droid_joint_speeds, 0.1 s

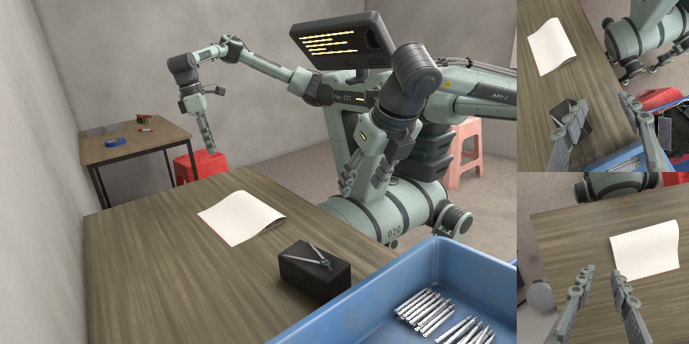R joints 129 33 -119 88 -51 89 69, 538 -150 178, -13 5 -99, 40 92 0, 30. L joints 115 83 -95 104 128 -101 -73, 416 341 177, -10 -48 -87, -98 21 -1, 58. Torso joints 214. Camera 826 748 454, -40 -83 -38, -87 48 -13

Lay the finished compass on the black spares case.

[0.00, 0.00, 0.00, 0.00, 0.00, 0.00, 0.00, 0.74, 0.09, 0.14, 0.14, 0.23, 0.12, -0.11, 0.22, 0.48, 0.000]
